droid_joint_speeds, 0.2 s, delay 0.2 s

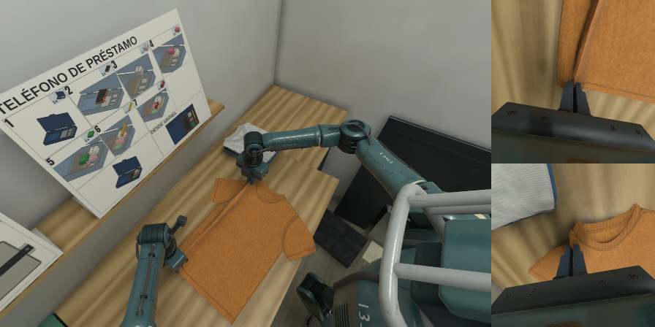R joints 85 36 -94 76 -93 82 -50, 553 -213 44, 1 1 -100, -100 -1 -1, 4. L joints 90 30 -102 75 93 -77 -44, 551 172 42, 1 -1 -100, -100 -1 -1, 4. Torso joints 323. Base. Camera 241 219 825, 38 -49 -79, -78 -62 0

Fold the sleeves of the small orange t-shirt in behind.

[0.22, 0.08, 0.10, 0.15, 0.12, 0.26, 0.06, 0.97, 0.26, 0.05, 0.04, 0.12, 0.18, -0.24, 0.04, 0.97, -0.011, 0.000, 0.000, 0.00]
